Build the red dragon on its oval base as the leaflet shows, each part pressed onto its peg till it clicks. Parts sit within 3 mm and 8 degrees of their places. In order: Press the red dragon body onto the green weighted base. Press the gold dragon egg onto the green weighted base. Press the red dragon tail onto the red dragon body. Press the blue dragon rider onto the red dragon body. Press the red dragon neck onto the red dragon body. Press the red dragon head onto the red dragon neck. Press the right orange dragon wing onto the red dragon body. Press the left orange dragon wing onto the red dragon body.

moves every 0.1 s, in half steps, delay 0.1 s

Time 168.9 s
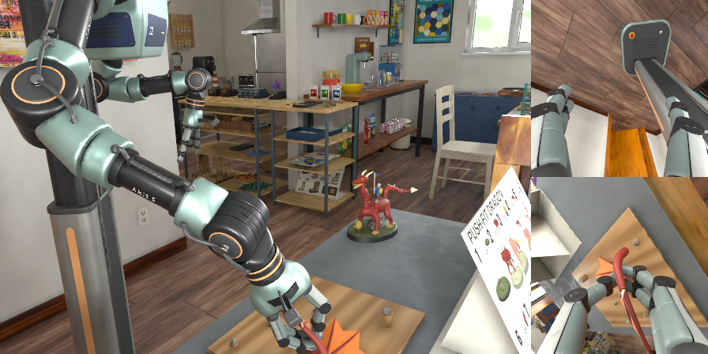C517 R513608392543588520418548469000t500494645i512508646m488507647e420519399 L433583581477597498490495401126t500575645i512426647m488426647e368528587

R513474541473434488500
R513478539473434488500
R511478539471434488500
R511480539471434488500
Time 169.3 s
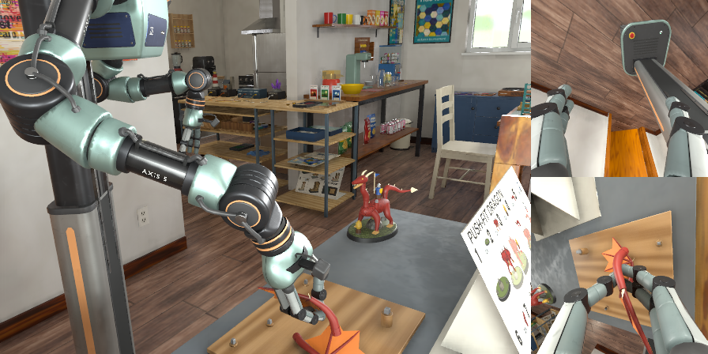C517 R516603400540589522448542425000t500494645i512508646m488507647e421519399 L434583581477597498490495401126t500575645i512426647m488426647e368528587

R511480537471434488500
R513480535473434486500
R515478535471432486500
R513480533471434486500
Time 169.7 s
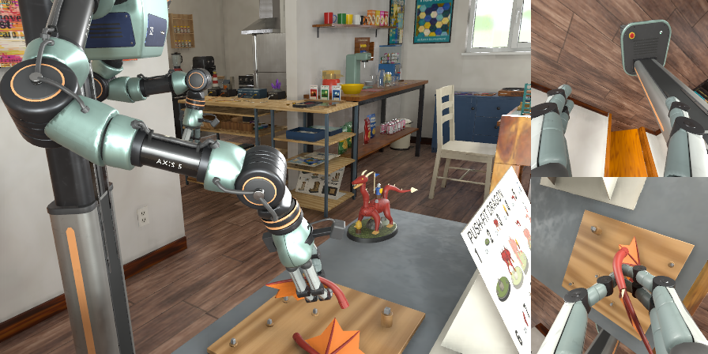C517 R519599408538590522496526403000t500494645i512508646m488507647e422521401 L434583581477597498490495401126t500575645i512426647m488426647e368528587

R513480533471434488500
R514480531471434488500
R516478529471434488500
R516480527471434488500
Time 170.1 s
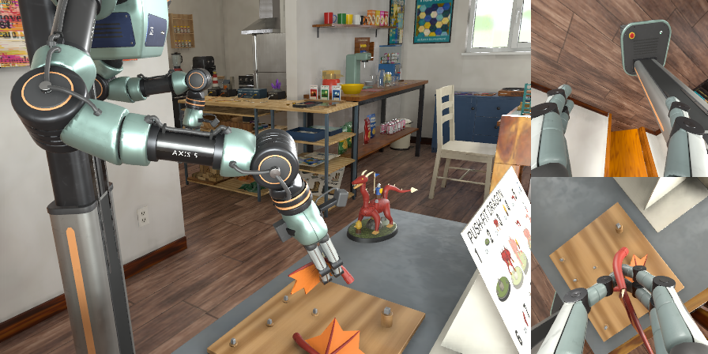C517 R522595415536591520545502411000t500494645i512508646m488507647e424524404 L434583581477597498490495401126t500575645i512426647m488426647e368528587

R516480527471434486500
R516478529471432486500
R516478525469434487500
R516480525469436489500
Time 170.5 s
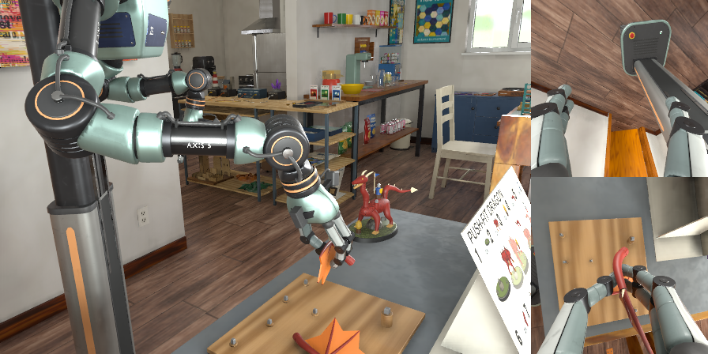C517 R526591420535592518581479445000t500494645i512508646m488507647e427527408 L434583581477597498490495401126t500575645i512426647m488426647e368528587

R516480523469436489500
R518478524469434489500
R518478522469434489500
R518478520467434489500
